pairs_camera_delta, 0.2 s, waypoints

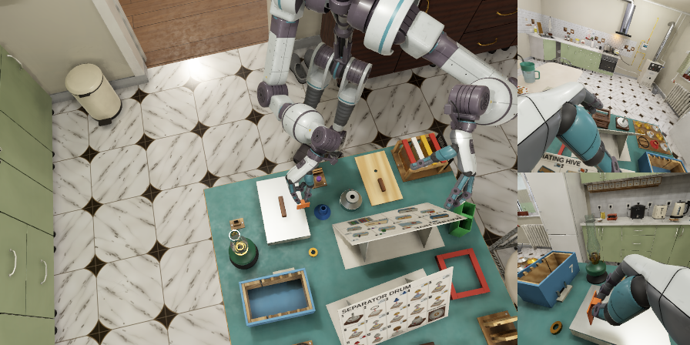R 167 97 1555, 14 84 52, -98 19 -5, 0, tips 30 42 155, 31 73 156, 8 43 95. L 502 34 1150, -55 65 53, -54 -76 36, 119, tips 21 14 152, 30 -130 154, 6 -130 154. Base. Camera 1661, -7 -39 -92

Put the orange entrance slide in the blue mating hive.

R: position x=-19 y=+55 z=-13 rotation rx=-0.3 ry=+0.5 rz=+0.2 thumb thumb_x=+1 thumb_y=+16 thumb_z=-5 index index_x=-1 index_y=-14 index_z=-5 middle middle_x=+0 middle_y=+0 middle_z=+0 | L: position x=+0 y=+0 z=+0 rotation rx=+0.0 ry=+0.0 rz=+0.1 middle middle_x=+0 middle_y=+0 middle_z=+0 | base forward=+0 left=+0 turn_left=+0.0
